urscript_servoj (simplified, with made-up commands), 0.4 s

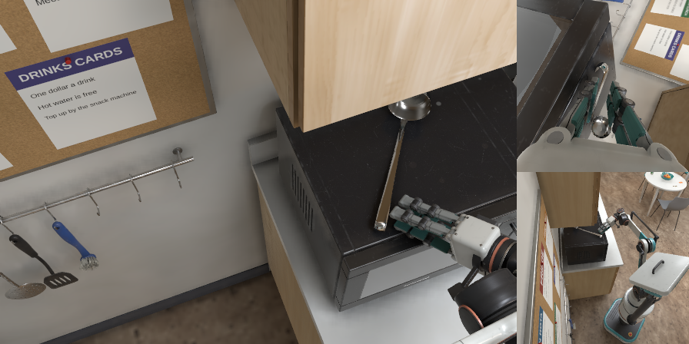R joints 40 27 100 66 112 -13, 612 -202 1225, 25 89 -38, 5 38 92, 24. Torso joints 15. Camera 155 -190 2113, 42 26 -87, 43 -90 -6
servoj([0.6902, 0.4743, 1.7526, 1.1458, 1.9517, -0.2300])
rq_move(204)
set_torso([0.015])

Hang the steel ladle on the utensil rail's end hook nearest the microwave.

servoj([0.6737, 0.4820, 1.7882, 1.1496, 1.9434, -0.2229])
